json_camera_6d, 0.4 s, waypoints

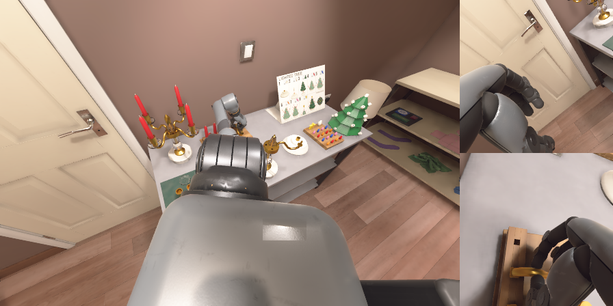R 40 -163 977, -32 51 80, 95 15 28, 0, tips 17 33 107, 25 53 108, 6 44 68, -13 40 61. L -467 279 129, -2 63 77, 39 72 -58, 39, tips 17 -19 124, 26 -75 125, 6 -75 125, -13 -40 67. Base. Head -84 50. Camera 689, 0 -64 -77
{"right": {"position": [0.040, -0.163, 0.977], "rotation": [-0.028, -0.847, 0.531, 0.948, 0.146, 0.282], "gripper": 0.000, "thumb": [0.017, 0.033, 0.107], "index": [0.025, 0.053, 0.108], "middle": [0.006, 0.044, 0.068], "ring": [-0.013, 0.040, 0.061]}, "left": {"position": [-0.467, 0.279, 0.129], "rotation": [0.922, -0.290, 0.258, 0.388, 0.716, -0.581], "gripper": 0.039, "thumb": [0.017, -0.019, 0.124], "index": [0.026, -0.075, 0.125], "middle": [0.006, -0.075, 0.125], "ring": [-0.013, -0.040, 0.067]}, "base": [0.000, 0.000, 0.000], "head": [-1.466, 0.873]}

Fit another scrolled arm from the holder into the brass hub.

{"right": {"position": [0.040, -0.174, 0.965], "rotation": [-0.028, -0.846, 0.532, 0.948, 0.146, 0.282], "gripper": 0.000, "thumb": [0.020, 0.049, 0.099], "index": [0.024, 0.040, 0.099], "middle": [0.006, 0.044, 0.064], "ring": [-0.013, 0.041, 0.058]}, "left": {"position": [-0.467, 0.279, 0.129], "rotation": [0.922, -0.290, 0.258, 0.388, 0.716, -0.580], "gripper": 0.039, "thumb": [0.017, -0.019, 0.124], "index": [0.026, -0.075, 0.125], "middle": [0.006, -0.075, 0.125], "ring": [-0.013, -0.041, 0.067]}, "base": [0.000, 0.000, 0.000], "head": [-1.466, 0.873]}
